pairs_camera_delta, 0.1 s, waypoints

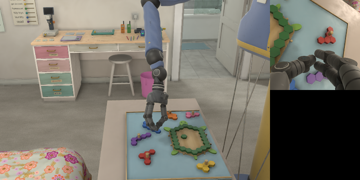R 99 178 1345, -9 98 -17, -91 -15 -39, 0, tips 0 -9 176, 15 8 178, -15 8 178. Camera 833, -1 -90 -43

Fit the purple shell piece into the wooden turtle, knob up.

position x=-30 y=-4 z=+9 rotation rx=+0.4 ry=-15.7 rz=-7.8 grip=+21 thumb thumb_x=+0 thumb_y=-14 thumb_z=+0 index index_x=+0 index_y=+14 index_z=+0 middle middle_x=+0 middle_y=+13 middle_z=+0
